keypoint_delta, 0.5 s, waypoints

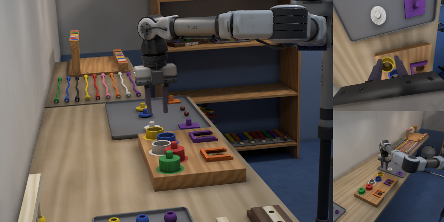R -44 381 1489, 0 100 -1, 99 0 15, 33. Base. Camera 481, -1 25 97, 100 5 0

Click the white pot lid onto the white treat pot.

R480538611500500501500500501 B500500500
